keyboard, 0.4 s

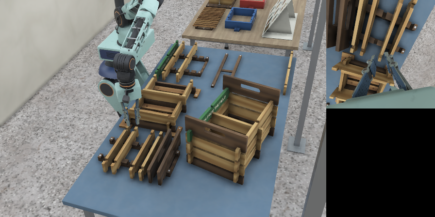R -199 1013 1245, -1 100 -1, -97 -1 -25, 26. Base. Camera 1944, -4 61 79, 100 7 0

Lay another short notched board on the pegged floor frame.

> a13 f7 s27 e16
